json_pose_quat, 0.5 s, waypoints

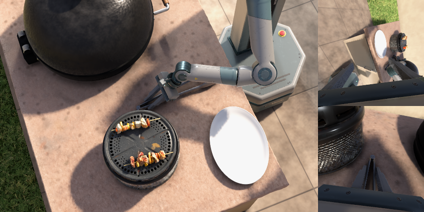R 287 -790 17, 3 -67 -74, -100 -4 0, 33. L 699 -19 312, -15 -69 -71, -15 -69 71, 128. Camera 1067 -931 2080, -34 8 -94, 36 93 -5
{"right": {"position": [0.287, -0.790, 0.017], "rotation": [0.248, 0.674, -0.646, 0.259], "gripper": 0.033}, "left": {"position": [0.699, -0.019, 0.312], "rotation": [0.381, 0.919, -0.096, -0.041], "gripper": 0.128}}

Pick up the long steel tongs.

{"right": {"position": [0.287, -0.828, 0.100], "rotation": [0.272, 0.661, -0.640, 0.282], "gripper": 0.032}, "left": {"position": [0.699, -0.020, 0.312]}}
